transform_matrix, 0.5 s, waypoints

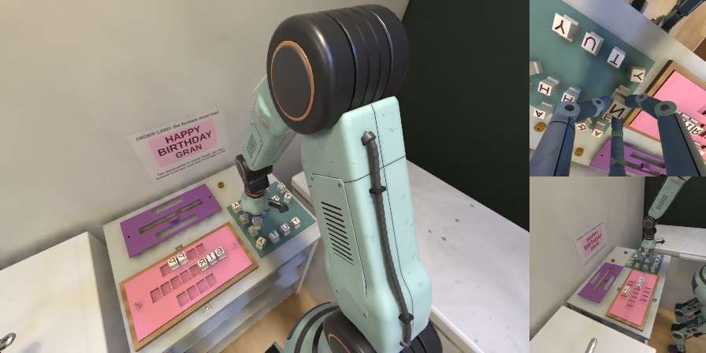R 376 -37 915, 1 0 -100, 0 100 0, 24, tips 0 -19 145, 18 10 145, -17 9 146. Base. Camera 36 164 1544, 56 -39 -73, -57 -82 0
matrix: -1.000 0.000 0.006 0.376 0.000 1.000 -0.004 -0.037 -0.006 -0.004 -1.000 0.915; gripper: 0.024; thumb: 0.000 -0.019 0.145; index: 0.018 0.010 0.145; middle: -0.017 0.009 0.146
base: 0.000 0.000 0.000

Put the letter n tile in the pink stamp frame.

matrix: -1.000 0.000 0.007 0.337 0.000 1.000 -0.003 0.153 -0.007 -0.003 -1.000 0.919; gripper: 0.009; thumb: 0.000 -0.014 0.143; index: 0.008 0.006 0.141; middle: -0.007 0.005 0.142
